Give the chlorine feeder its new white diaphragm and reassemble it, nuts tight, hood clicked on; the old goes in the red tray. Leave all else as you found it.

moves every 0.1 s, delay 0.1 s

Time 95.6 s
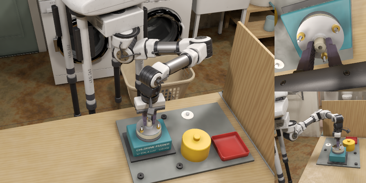C541 R510744485500600500403500475023e566701554

R501476500
R500473500
R500474500
R500475501
R504481502
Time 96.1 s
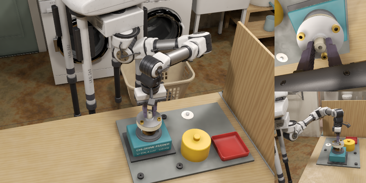C541 R510732485500600500403500475023e565695554

R508486505
R517491509
R525493514
R532497518e510501533
R536501521e509498540
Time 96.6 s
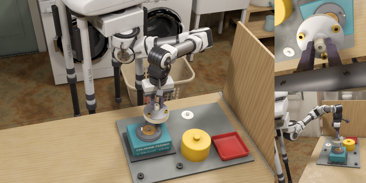C541 R519726490500600500403500475023e566694560

R537507522500500500500e509503540
R535512521e508508536
R532520519500500500500e504502537
R528526516e503504533
R523531514
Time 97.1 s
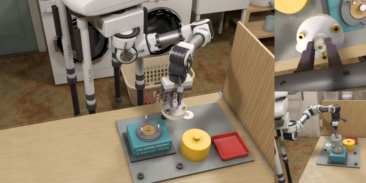C541 R538734501500600500403500475023e570695581

R519536511
R514539508
R508540505
R504537503
R502531502
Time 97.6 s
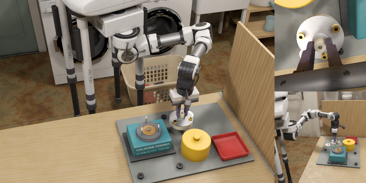C541 R546755506500600500403500475023e573705591

R500523501
R500516500
R500511500
R499507500
R499503500
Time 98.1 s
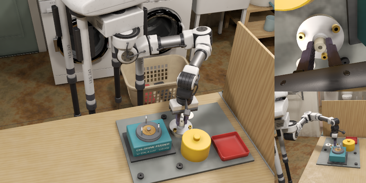C541 R546766506500600500403500474023e574711592

hold
hold
R500501500
R500501500500500500513
R500500500
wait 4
